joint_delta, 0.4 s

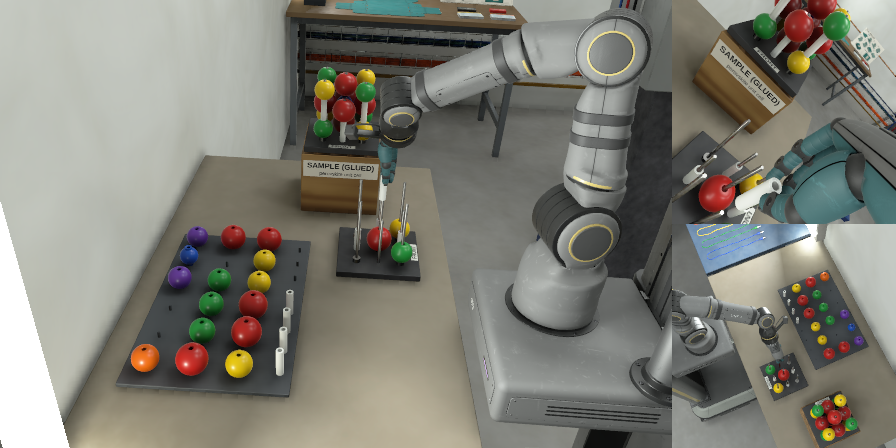R joints -9 -5 -33 125 -47 55 97, 337 -229 214, 1 1 -100, -7 -100 -1, 3, tips 13 29 104, 18 50 106, 4 40 104. Torso joints 571. Base. Camera 396 811 747, 3 -85 -53, -100 -6 4

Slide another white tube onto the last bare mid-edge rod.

R507541498538477443551498t501505498i500494498m500501500 B500500500
